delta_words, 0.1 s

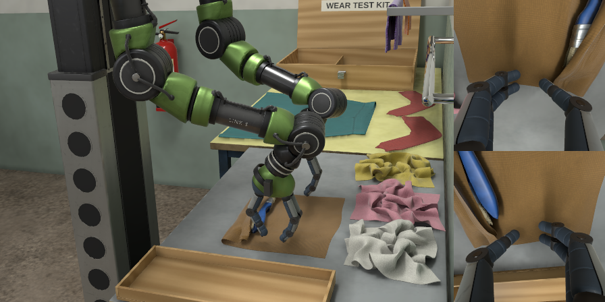R 75 572 1075, 0 100 0, 93 0 -36, 30, tips 0 -24 145, 12 23 146, -12 23 147. L 154 573 1302, 0 100 0, -96 0 29, 29, tips 0 24 146, 12 -22 147, -12 -23 147. Base. Camera 1405, -2 34 94, 100 5 0

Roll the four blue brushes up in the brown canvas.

R left 5 up 18 away 3 cw 10 open 4t500498500i500502500m500503500 L left 7 up 18 ccw 10 open 4t500502500i500498500m500497500 B500500500
